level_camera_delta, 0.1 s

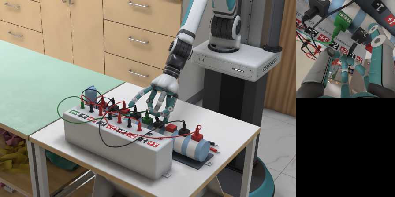R 31 865 1526, -38 77 -51, 61 -21 -76, 0, tips 0 -8 135, 89 -29 145, 5 5 136, -6 4 136, -89 -29 145. Base. Camera 1006, 1 46 89, 100 -1 0

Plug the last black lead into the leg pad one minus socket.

R503498507507500496500t500509493i500500500m493494493r506495494l499500500
